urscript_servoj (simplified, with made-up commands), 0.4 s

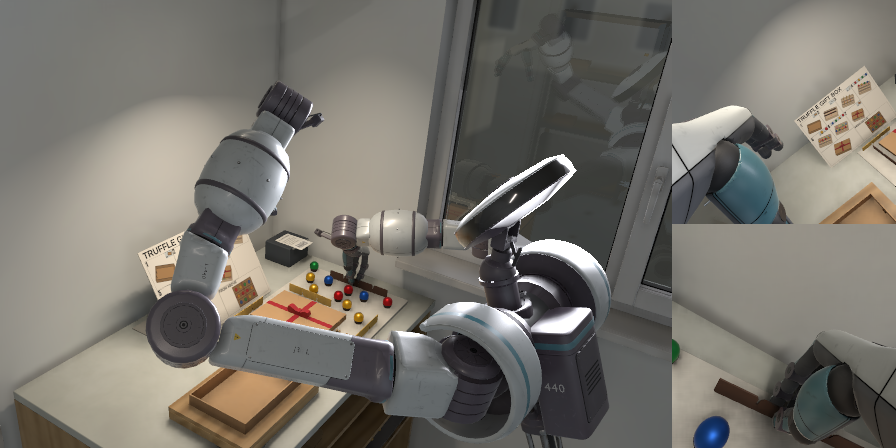R joints 95 51 -80 82 -134 100 -63, 797 -481 898, 1 0 -100, 6 -100 0, 0, tips 21 49 153, 34 65 155, 8 68 154. L joints 123 45 -50 111 78 -115 56, 620 192 1435, 0 0 -100, -100 0 0, 119, tips 21 14 152, 30 -130 154, 6 -130 154. Torso joints 475. Base. Camera -295 1077 1971, 55 -72 -42, -77 -63 7
right: servoj([1.6497, 0.8922, -1.4035, 1.4387, -2.3424, 1.7480, -1.1063])
right: rq_move(255)
right: set_thumb([0.021, 0.049, 0.153])
right: set_index([0.034, 0.065, 0.155])
right: set_middle([0.008, 0.068, 0.154])
left: servoj([2.1471, 0.7831, -0.8666, 1.9351, 1.3609, -2.0072, 0.9845])
left: rq_move(0)
left: set_thumb([0.021, 0.014, 0.152])
left: set_index([0.030, -0.130, 0.154])
left: set_middle([0.006, -0.130, 0.154])
set_torso([0.475])
set_base([0.000, 0.000, 0.0000])

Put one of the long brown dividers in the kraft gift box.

right: servoj([1.6924, 0.9077, -1.3906, 1.4905, -2.3263, 1.7986, -1.1341])
right: set_thumb([0.023, 0.062, 0.149])
right: set_index([0.032, 0.059, 0.153])
right: set_middle([0.008, 0.063, 0.152])
left: servoj([2.1469, 0.7842, -0.8658, 1.9361, 1.3616, -2.0073, 0.9847])
set_base([0.000, 0.000, 0.0002])
